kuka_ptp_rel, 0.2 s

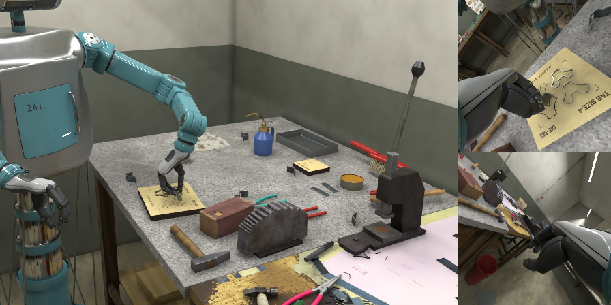R joints -3 51 -25 135 -7 -52 50, 426 -238 143, 47 1 -88, 87 19 46, 24, tips 15 27 125, 24 67 125, 7 66 125. L joints 59 37 -70 83 87 -82 -86, 437 200 60, 14 20 -97, 56 79 24, 4, tips 15 -34 124, 23 -54 126, 6 -54 126. Torso joints 410. Base. Camera 1326 -905 717, -50 79 -35, 84 54 2

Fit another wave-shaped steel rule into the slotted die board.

R: PTP_REL {A1 0.02, A2 0.01, A3 0.01, A4 -0.05, A5 0.04, A6 0.05, A7 0.01}
R: GRIP(23.4)
L: PTP_REL {A1 -0.02, A2 -0.32, A3 -0.09, A4 -0.49, A5 0.01, A6 -0.07, A7 -0.37}
L: GRIP(0.1)
